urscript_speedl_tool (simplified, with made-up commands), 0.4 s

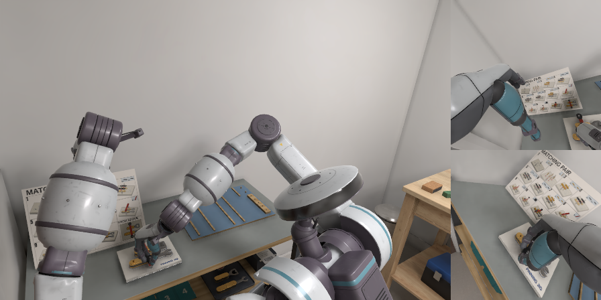R -250 812 854, -1 100 0, -84 -1 54, 15, tips 26 40 153, 34 72 153, 9 80 155. L -369 435 792, -11 97 23, 71 24 -67, 119, tips 22 14 152, 30 -130 154, 6 -130 154. Base. Camera 884, 1 40 92, 100 -3 0

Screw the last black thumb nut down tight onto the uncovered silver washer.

right: speedl(in_tool([0.001, 0.001, 0.000, 0.00, -0.01, -0.01]), a=5)
right: rq_move(254)
right: set_thumb([-0.003, 0.000, 0.000])
right: set_index([-0.001, 0.003, 0.001])
right: set_middle([0.000, 0.000, 0.000])
left: speedl(in_tool([0.000, 0.000, 0.000, 0.00, 0.00, 0.00]), a=5)
left: rq_move(0)
left: set_thumb([0.000, 0.000, 0.000])
left: set_index([0.000, 0.000, 0.000])
left: set_middle([0.000, 0.000, 0.000])
set_base([0.000, 0.000, 0.000])
